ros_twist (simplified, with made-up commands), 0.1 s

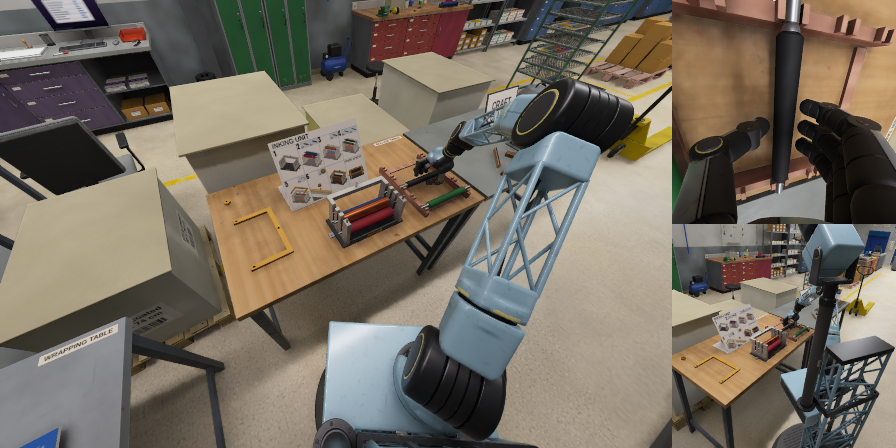R 888 -183 57, 29 18 -94, 80 49 35, 37, tips 0 -32 176, 30 29 178, 0 29 178, -30 29 178. Base. Head 3 52. Camera 16 207 769, 62 3 -79, 5 -100 0

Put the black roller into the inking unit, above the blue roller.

twist: {linear: {x: 0.002, y: -0.002, z: -0.005}, angular: {x: 0.00, y: 0.00, z: 0.00}}
gripper: {position: 0.017}
thumb: {thumb_x: 0.000, thumb_y: 0.029, thumb_z: 0.001}
index: {index_x: 0.000, index_y: -0.025, index_z: 0.000}
middle: {middle_x: 0.000, middle_y: -0.031, middle_z: 0.000}
ring: {ring_x: 0.000, ring_y: 0.000, ring_z: 0.000}
cmd_vel: {linear: {x: 0.000, y: 0.000}, angular: {z: 0.00}}
head: {pan: 0.00, tilt: 0.00}
